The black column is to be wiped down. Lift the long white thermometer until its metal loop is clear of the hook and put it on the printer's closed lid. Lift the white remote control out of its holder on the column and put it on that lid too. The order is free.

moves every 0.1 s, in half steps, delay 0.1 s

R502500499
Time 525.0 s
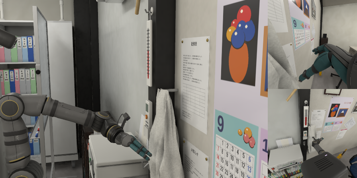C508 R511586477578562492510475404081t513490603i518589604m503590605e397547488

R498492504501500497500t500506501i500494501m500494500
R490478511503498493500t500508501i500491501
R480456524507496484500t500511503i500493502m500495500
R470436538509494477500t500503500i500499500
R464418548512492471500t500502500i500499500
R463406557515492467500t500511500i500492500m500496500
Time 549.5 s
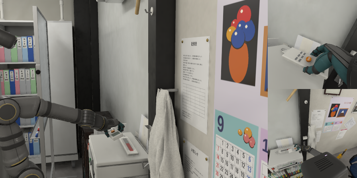C508 R478595565504580560589470535044t513511605i517567605m504567605e394548479

R480570532489520542500
R482580528490518537500
R485580521492514529500
R490572514496510519500
R494554506
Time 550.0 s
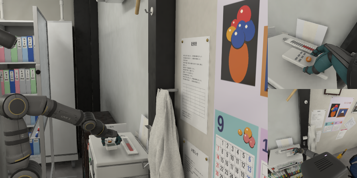C508 R473611572489583554597497524044t513511605i517567605m504567605e397547490

R498538501
R500520500
R502510496
hold
hold
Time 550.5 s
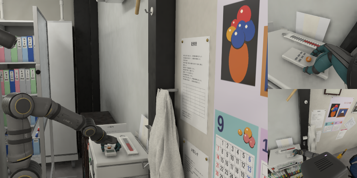C508 R472617572488583554597500523044t513511605i517567605m504567605e401546491

R502502499
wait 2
R502500499t502527494i500483497m499490498
R502498499501500502500t500510499i500494499m500497499
Rt500499500i500501500m500501500
Rt500499500
Rt500499500i500502500m500502500
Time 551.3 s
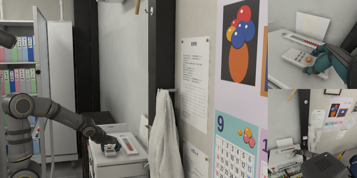C508 R472617572488583554597500523046t513509605i518567605m504568605e401546491

R502496499t500499500i500503500m500503500
R503482493t500494499i500506500m500506500
R503464486t501490499i500510500m500511500
R499440472504500502500t500487499i500514500m500514500
R494422457509500504500t500487499i500514499m499515500
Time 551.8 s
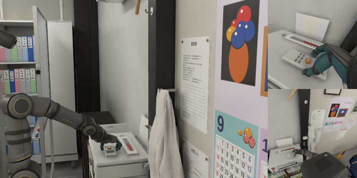C508 R472615571487583555597500523059t513503604i518575605m504575605e399546490

R483410440517500504500t500491499
R473408427525500506500i500504499
R468412423528500506500
R469418425528498506500
R476436439522498505500
